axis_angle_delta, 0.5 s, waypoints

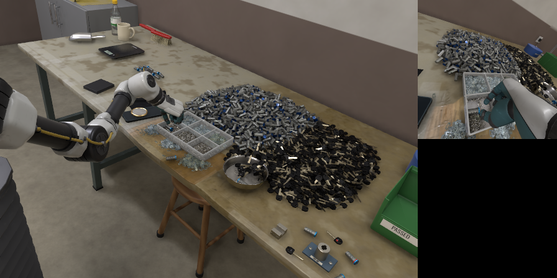R 642 -463 55, 24 3 -97, 20 -98 2, 4, tips 15 33 124, 16 60 126, 6 44 75, -9 40 66, -21 39 60. Camera -418 -544 715, 82 -5 -56, 1 -99 10

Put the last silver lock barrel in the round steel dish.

position: 1.3 0.8 -1.7; rotation: 0.14 0.04 0.99 14.4; gripper: 1.0; thumb: 0.0 -0.5 0.0; index: -0.1 0.4 0.0; middle: 0.0 0.0 0.0; ring: 0.0 0.0 0.0; little: 0.0 0.1 0.0
